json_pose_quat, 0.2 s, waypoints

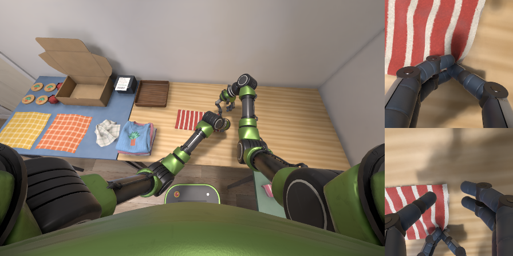R 625 -200 67, 0 0 -100, -12 -99 0, 31, tips 0 -25 145, 12 23 146, -12 24 147. L 508 -155 26, 33 4 -94, 0 -100 -5, 0, tips 0 6 145, 12 -1 146, -12 -3 146. Base. Head 0 63. Camera 97 -1 829, 45 0 -89, 0 -100 0
{"right": {"position": [0.625, -0.200, 0.067], "rotation": [0.002, 0.998, -0.060, 0.000], "gripper": 0.031, "thumb": [0.000, -0.025, 0.145], "index": [0.012, 0.023, 0.146], "middle": [-0.012, 0.024, 0.147]}, "left": {"position": [0.508, -0.155, 0.026], "rotation": [0.022, -0.986, 0.006, -0.166], "gripper": 0.000, "thumb": [0.000, 0.006, 0.145], "index": [0.012, -0.001, 0.146], "middle": [-0.012, -0.003, 0.146]}, "base": [0.000, 0.000, 0.000], "head": [0.001, 1.099]}

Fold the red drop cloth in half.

{"right": {"position": [0.623, -0.197, 0.064], "rotation": [0.001, 0.998, -0.061, -0.001], "gripper": 0.032, "index": [0.012, 0.024, 0.147]}, "left": {"position": [0.508, -0.155, 0.027], "rotation": [0.017, -0.982, 0.000, -0.188], "thumb": [0.000, -0.023, 0.126], "index": [0.012, 0.022, 0.132], "middle": [-0.012, 0.020, 0.133]}}
